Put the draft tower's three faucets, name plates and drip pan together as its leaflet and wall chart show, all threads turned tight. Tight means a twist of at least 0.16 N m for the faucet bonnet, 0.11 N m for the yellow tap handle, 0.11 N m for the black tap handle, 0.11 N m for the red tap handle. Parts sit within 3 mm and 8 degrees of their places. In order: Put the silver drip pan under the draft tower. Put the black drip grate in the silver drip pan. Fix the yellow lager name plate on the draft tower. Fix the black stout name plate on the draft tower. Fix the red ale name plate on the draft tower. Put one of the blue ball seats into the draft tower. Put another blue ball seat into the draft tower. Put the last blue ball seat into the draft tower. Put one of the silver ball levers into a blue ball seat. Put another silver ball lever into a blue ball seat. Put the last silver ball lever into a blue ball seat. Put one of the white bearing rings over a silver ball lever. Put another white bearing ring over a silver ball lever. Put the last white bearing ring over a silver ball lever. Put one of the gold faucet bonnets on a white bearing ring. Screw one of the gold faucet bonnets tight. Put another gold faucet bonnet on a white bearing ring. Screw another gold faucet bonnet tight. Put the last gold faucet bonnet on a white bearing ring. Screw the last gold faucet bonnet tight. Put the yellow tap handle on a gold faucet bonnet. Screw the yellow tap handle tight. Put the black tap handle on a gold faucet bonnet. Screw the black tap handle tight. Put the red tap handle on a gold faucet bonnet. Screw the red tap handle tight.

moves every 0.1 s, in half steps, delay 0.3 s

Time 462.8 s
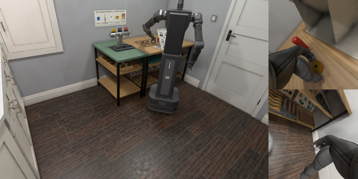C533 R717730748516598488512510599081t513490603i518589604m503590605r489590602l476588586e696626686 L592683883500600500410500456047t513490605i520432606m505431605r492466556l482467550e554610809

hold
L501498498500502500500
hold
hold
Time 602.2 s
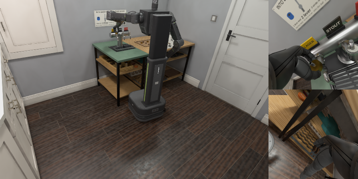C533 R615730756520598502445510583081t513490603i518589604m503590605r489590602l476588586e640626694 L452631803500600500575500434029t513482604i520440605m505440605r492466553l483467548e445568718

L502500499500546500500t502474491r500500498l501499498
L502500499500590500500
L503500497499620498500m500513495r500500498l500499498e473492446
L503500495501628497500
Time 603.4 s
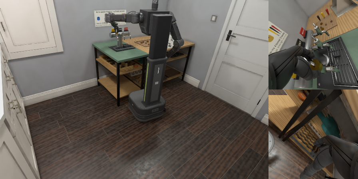C533 R616730756520598502445510583081t513490603i518589604m503590605r489590602l476588586e640626694 L452631803499600498447498415028t514481604i520440605m504440605r491466548l482465543e442572712

hold
hold
Lt501479494i498511497m501511496r500499499
Lt500492498i499504499m500504499r500499500
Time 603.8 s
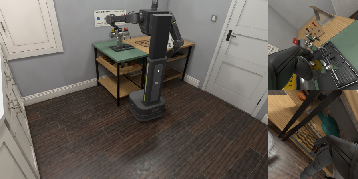C533 R615730756520598502445510583081t513490603i518589604m503590605r489590602l476588586e640626695 L452631803501600500428501431028t513481604i520440605m504441605r491465547l482465543e445576717

Lt500501500i500499500m500499500r500501500
Lr500501500
Lt501501500i500498500m500498500
Lt501501500i500498500m500498500
Lt501503500i500496500m500496500
Lt500503500i500497500
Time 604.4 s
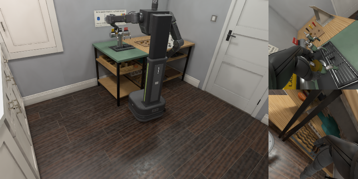C533 R615730756520598502445510583081t513490603i518589604m503590605r489590602l476588586e640626694 L452631803501600500428501431034t513484604i520438605m504438606r492465547l482465543e445576717

L502498499500496500500i500499500m500499500r500500501l500500501
L499500498499458503500r500501505l501502503e481482474
L499500498499414503500t499500500m501500500l500502504
L501500496499388503500m501500500l500501502
L505496496502382499500r500500502l500500501
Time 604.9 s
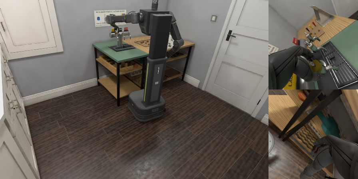C533 R615730756520598502445510583081t513490603i518589604m503590605r489590602l476588586e640626694 L452632803500600499432500427039t513487604i520435605m504435606r492466549l482466544e444576716

L507496496504382499500t500499500r500500502l500500501e491468484
L506496500503376497500e501482502
L503498501504370499500r500500502l500500501
L501496504503362501500l500500501e524496549
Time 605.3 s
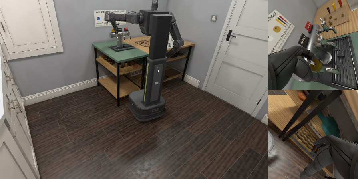C533 R615729756520598502445510583081t513490603i518589604m503590605r489590602l476588586e640626694 L452632803499600498483498401039t512487604i520435605m505435606r492466553l482467547e441569710

L501494502503376503500l500500501
L501494502503416503500r500500501l500500501
L500494500501458504500l501500501
Le509494514
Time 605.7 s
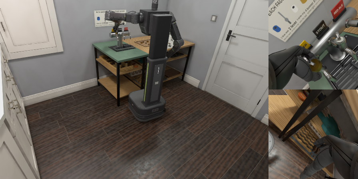C533 R615730756520598502445510583081t513490603i518589604m503590605r489590602l476588586e640627694 L452632803502600499562498422038t513486604i520435605m505435606r492466555l482467548e443567715

Ll501500501
Ll500500501
hold
Lt500499500i500502500m500502500
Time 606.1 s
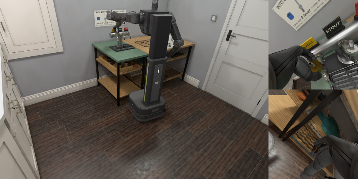C533 R616729756520598502445510583081t513490603i518589604m503590605r489590602l476588586e640626694 L452631803501600500575500434038t513486604i520435605m505435606r492466555l482467549e445567718

Lt500495500i500505500m500506500
Li500505500
Lt500496500i500505500m500506500
Lt500498500i500502500m500502499
Lt501487497i499506498m500506497r500500498l500500499
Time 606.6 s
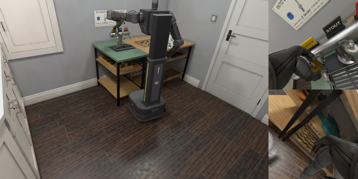C533 R616730756520598502445510583081t513490603i518589604m503590605r489590602l476588586e639626695 L452631803500600500575500434035t513485604i520437605m505437606r492466556l482467550e445566718

Lt502477494i499511497m500511496l500500498
Lt502473491i498513496m500513495r500500497l501500498
L501498497t502474492l501500498
Lt502474491i498514496m499514495r500500498l501500498
L501498497500502500500r500500498l500500498
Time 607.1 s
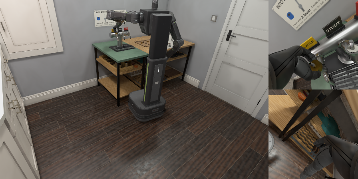C533 R615730756520598502445510583081t513490603i518589604m503590605r489590602l476588586e639626695 L452631803500600500575500434029t513482604i520440605m506441605r492466553l482467548e445566718

L501498497500538500500r500500498l500500498
L501498497500582500500
L501500497500614500500r500500498l500500498
Re502500499 L503500495501626497500e477492455
L501500496501624497500
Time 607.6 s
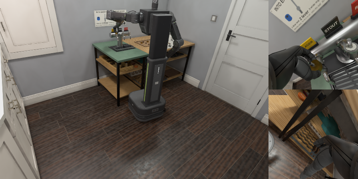C533 R616730756520598502445510583081t513490603i518589604m503590605r489590602l476588586e639626695 L452632803500600499568499427028t513481604i520440605m505441605r492467551l482467546e444566717

L501498497504620499500t501475492r500499499l500499499
L499498498504616499500
L499498498504624499500
L502498499503626497500r500499499l500499499
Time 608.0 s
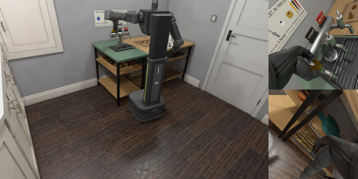C533 R615730756520598502445510583081t513490603i518589604m503590605r489590602l476588586e640626695 L452632803501600498503498400028t513480604i520440605m504440605r492467549l482467544e441566710

L504498499505596496500
hold
L503498497503520497500
Lr499499499
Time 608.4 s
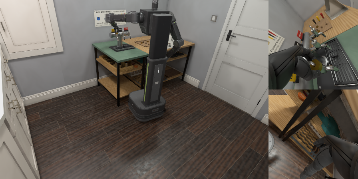C533 R616730756520598502445510583081t513490603i518589604m503590605r489590602l476588586e640626695 L452632803499600498438498421028t513481604i520440605m504440605r492465548l482465543e443573714

hold
hold
Lt501487497i499507499m500507498
Lt501500500i500499500m500501500r501500500
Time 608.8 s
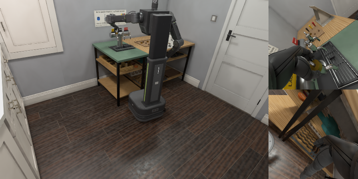C533 R615730756520598502445510583081t513490603i518589604m503590605r489590602l476588586e640626695 L452632803501600500427501431028t512481604i520440605m504440605r491464547l482465543e445576717

Lt500501500m500499500
Lt500501500i500498500m500498500
Lt500501500i500498500m500498500
Lt500502500i500497500m500497500
Lt500503500m500497500
Lt500503500i500499500m500498500r500501501l500500501
L500498500498474501500r499500503l500501503
L499500498497430503500t501500500m501500500r499501503l501502503e473470462
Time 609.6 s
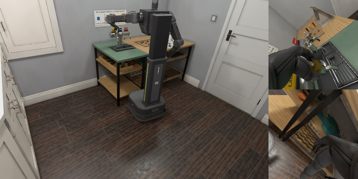C533 R615730756520598502445510583081t513490603i518589604m503590605r489590602l476588586e640626695 L452632803501600500427501431037t512485604i520436605m504436606r492464547l482465543e445576717

L499498498499394503500r500501506l500501504
L503498495500382500500
L505496496504384499500r500501504l500500503
L506496498504384499500l501501503
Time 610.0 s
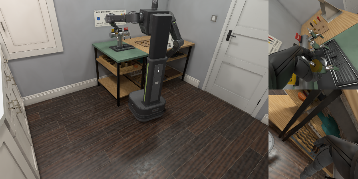C533 R615730756520598502445510583081t513490603i518589604m503590605r489590602l476588586e640626695 L452632803499600498445498417039t512487604i520436605m505435606r492465550l482467545e444574715

L504496501504380499500
L503496501503372501500
L501496502503366501500
L501494502503392503500
